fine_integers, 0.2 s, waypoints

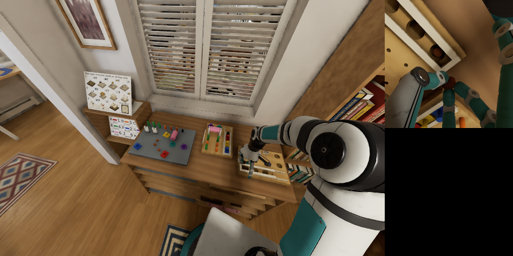R 505 132 114, 0 1 -100, -18 98 1, 14, tips 0 -14 146, 89 -29 145, 9 13 147, -9 12 146, -100 -33 140. Base. Head 29 46. Camera 12 226 816, 61 33 -72, 48 -88 0
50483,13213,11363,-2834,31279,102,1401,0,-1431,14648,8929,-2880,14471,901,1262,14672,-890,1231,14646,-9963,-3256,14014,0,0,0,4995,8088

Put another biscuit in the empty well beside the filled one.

52171,8105,10022,-2823,31247,-6,47,0,-731,14334,8988,-2897,14452,555,867,14343,-580,750,14354,-10023,-3270,13978,0,-1,0,4995,8088
